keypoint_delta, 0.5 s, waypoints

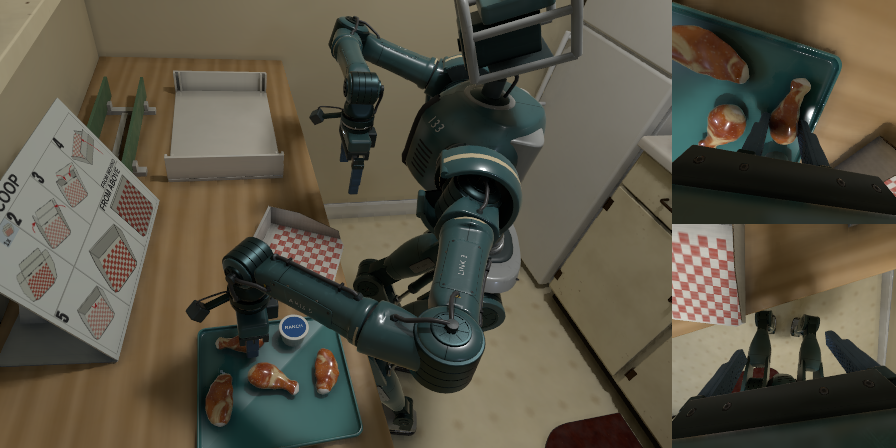R 101 606 822, 1 100 1, -15 -1 99, 110. L -71 714 438, 0 100 -1, -25 1 97, 38. Base. Camera 737, 8 68 73, 99 -12 0

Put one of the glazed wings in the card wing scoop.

L500441508504501495496500502 B500500500
